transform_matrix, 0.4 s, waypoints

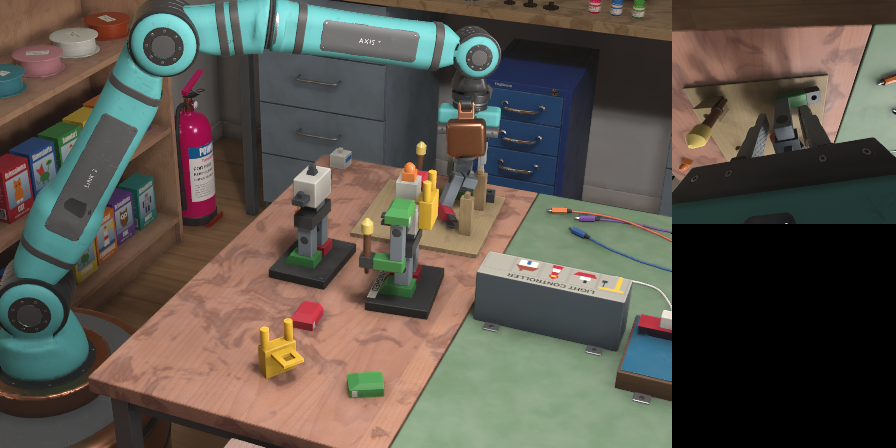R 894 22 69, -3 -12 -99, 97 -23 0, 45. Camera 607 -1789 937, 2 88 -48, 100 -3 0
matrix: 0.227 0.973 -0.028 0.894 0.966 -0.229 -0.116 0.022 -0.120 -0.001 -0.993 0.069; gripper: 0.045

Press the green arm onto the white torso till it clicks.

matrix: 0.220 0.975 -0.021 0.894 0.968 -0.221 -0.123 0.022 -0.125 0.007 -0.992 0.067; gripper: 0.005
